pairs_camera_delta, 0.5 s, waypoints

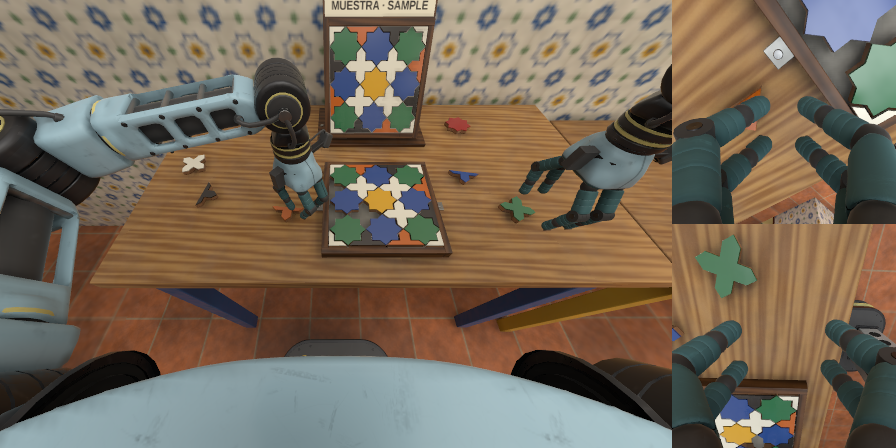R 378 -34 399, 0 54 84, 4 84 -54, 63, tips 19 -40 131, 19 39 131, -19 39 131, -19 -39 131. L -69 -42 471, 0 54 84, 77 53 -34, 20, tips 19 18 131, 19 -18 131, -19 -18 131, -19 18 131. Base. Head 0 57. Camera 440, 0 -54 -84

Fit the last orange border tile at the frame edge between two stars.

R: position x=+0 y=+0 z=+0 rotation rx=+0.0 ry=+0.1 rz=-0.1 grip=+1 thumb thumb_x=+0 thumb_y=+0 thumb_z=+0 index index_x=+0 index_y=+0 index_z=+0 middle middle_x=+0 middle_y=+0 middle_z=+0 ring ring_x=+0 ring_y=+0 ring_z=+0 | L: position x=-42 y=-11 z=+25 rotation rx=+0.2 ry=+24.3 rz=+37.8 grip=+1 thumb thumb_x=+0 thumb_y=+0 thumb_z=+0 index index_x=+0 index_y=+0 index_z=+0 middle middle_x=+0 middle_y=+0 middle_z=+0 ring ring_x=+0 ring_y=+0 ring_z=+0 | base forward=+0 left=+0 turn_left=+0.0 | head pan=-0.2 tilt=+0.0
